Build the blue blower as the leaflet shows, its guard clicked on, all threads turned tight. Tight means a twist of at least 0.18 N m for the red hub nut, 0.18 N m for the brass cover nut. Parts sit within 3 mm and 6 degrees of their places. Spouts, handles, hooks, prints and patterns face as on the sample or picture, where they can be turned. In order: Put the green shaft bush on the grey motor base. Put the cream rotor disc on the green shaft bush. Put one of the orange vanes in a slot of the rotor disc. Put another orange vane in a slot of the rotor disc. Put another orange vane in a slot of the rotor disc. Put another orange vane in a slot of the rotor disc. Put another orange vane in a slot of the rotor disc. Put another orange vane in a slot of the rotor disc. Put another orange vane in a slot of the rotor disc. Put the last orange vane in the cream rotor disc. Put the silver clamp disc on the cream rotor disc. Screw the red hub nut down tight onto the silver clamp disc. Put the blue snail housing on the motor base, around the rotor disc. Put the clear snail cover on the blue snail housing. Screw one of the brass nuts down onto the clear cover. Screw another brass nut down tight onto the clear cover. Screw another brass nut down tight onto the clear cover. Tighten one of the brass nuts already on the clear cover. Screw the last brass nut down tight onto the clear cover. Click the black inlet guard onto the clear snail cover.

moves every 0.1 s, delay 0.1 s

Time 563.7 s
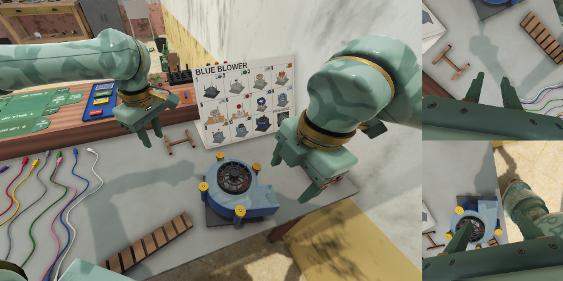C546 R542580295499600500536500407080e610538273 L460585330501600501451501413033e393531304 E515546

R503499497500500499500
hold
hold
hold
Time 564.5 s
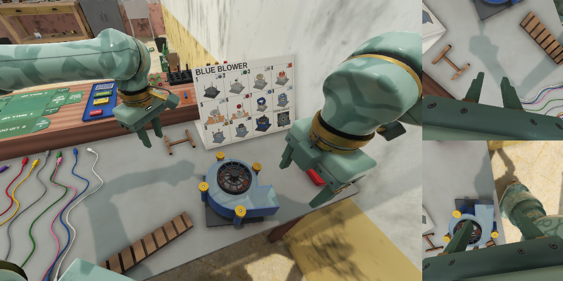C546 R545579293500600500536500407080e613538271 L460585330500600501451501413033e393531304 E515546

hold
hold
hold
hold
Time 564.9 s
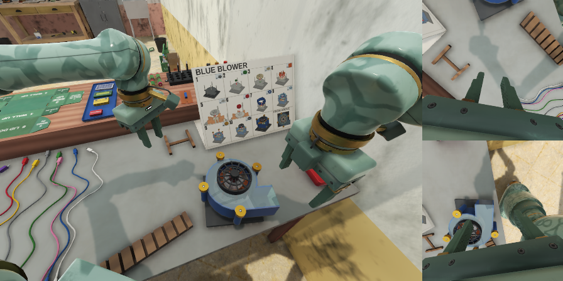C546 R545579293500600500536500407080e613538271 L460585330500600501451501413033e393531304 E515546

done
